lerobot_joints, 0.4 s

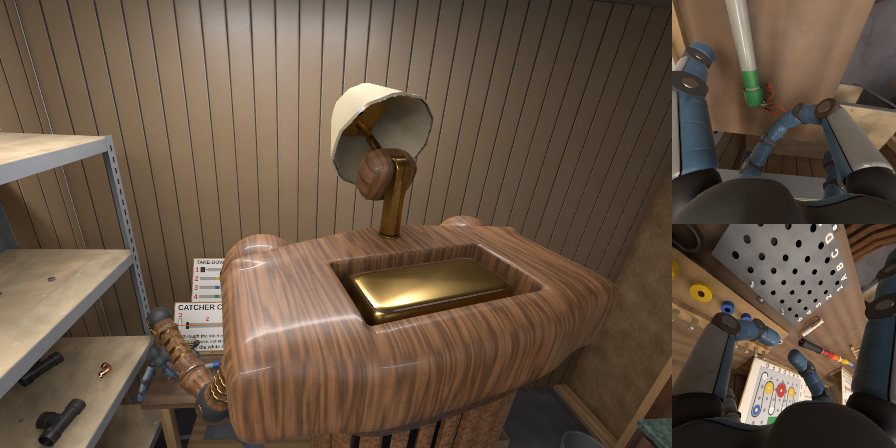R joints 98 47 -93 116 66 -97 -63, 499 -420 198, 6 30 -95, 18 93 31, 24, tips 0 -22 163, 144 0 159, 0 22 163, -146 0 158. L joints 42 22 -15 80 6 -101 13, 613 554 50, 0 0 -100, -77 -64 0, 0, tips 0 7 165, 121 0 175, 0 -7 165, -121 0 175. Torso joints 563. Base. Camera -453 298 1127, 86 -33 -39, -33 -94 5
{"right_j1.pos": 97.8, "right_j2.pos": 47.1, "right_j3.pos": -92.8, "right_j4.pos": 116.0, "right_j5.pos": 65.9, "right_j6.pos": -97.2, "right_j7.pos": -62.5, "right_grip.pos": 12, "right_thumb_x.pos": 0.0, "right_thumb_y.pos": -21.9, "right_thumb_z.pos": 162.9, "right_index_x.pos": 144.1, "right_index_y.pos": 0.2, "right_index_z.pos": 159.4, "right_middle_x.pos": 0.1, "right_middle_y.pos": 21.6, "right_middle_z.pos": 162.8, "right_ring_x.pos": -145.7, "right_ring_y.pos": -0.1, "right_ring_z.pos": 157.8, "left_j1.pos": 41.5, "left_j2.pos": 22.0, "left_j3.pos": -15.0, "left_j4.pos": 80.5, "left_j5.pos": 6.0, "left_j6.pos": -101.5, "left_j7.pos": 13.3, "left_grip.pos": 0, "left_thumb_x.pos": 0.0, "left_thumb_y.pos": 7.0, "left_thumb_z.pos": 164.8, "left_index_x.pos": 120.5, "left_index_y.pos": -0.1, "left_index_z.pos": 174.5, "left_middle_x.pos": -0.2, "left_middle_y.pos": -7.4, "left_middle_z.pos": 165.0, "left_ring_x.pos": -120.8, "left_ring_y.pos": 0.0, "left_ring_z.pos": 174.7, "t1.pos": 562.9, "forward.pos": 0.0, "left.pos": 0.0, "turn_left.pos": 0.0}

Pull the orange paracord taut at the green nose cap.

{"right_j1.pos": 97.8, "right_j2.pos": 47.1, "right_j3.pos": -92.8, "right_j4.pos": 116.0, "right_j5.pos": 65.8, "right_j6.pos": -97.1, "right_j7.pos": -62.5, "right_grip.pos": 12, "right_thumb_x.pos": 0.0, "right_thumb_y.pos": -22.0, "right_thumb_z.pos": 162.9, "right_index_x.pos": 146.4, "right_index_y.pos": 0.2, "right_index_z.pos": 157.8, "right_middle_x.pos": 0.1, "right_middle_y.pos": 21.7, "right_middle_z.pos": 162.7, "right_ring_x.pos": -145.9, "right_ring_y.pos": -0.1, "right_ring_z.pos": 157.6, "left_j1.pos": 41.3, "left_j2.pos": 22.5, "left_j3.pos": -14.8, "left_j4.pos": 83.2, "left_j5.pos": 6.1, "left_j6.pos": -104.9, "left_j7.pos": 13.7, "left_grip.pos": 0, "left_thumb_x.pos": 0.0, "left_thumb_y.pos": 1.1, "left_thumb_z.pos": 160.3, "left_index_x.pos": 121.5, "left_index_y.pos": -0.1, "left_index_z.pos": 174.5, "left_middle_x.pos": -0.2, "left_middle_y.pos": 0.8, "left_middle_z.pos": 159.4, "left_ring_x.pos": -121.0, "left_ring_y.pos": 0.0, "left_ring_z.pos": 174.0, "t1.pos": 562.9, "forward.pos": -0.1, "left.pos": -0.1, "turn_left.pos": 0.0}
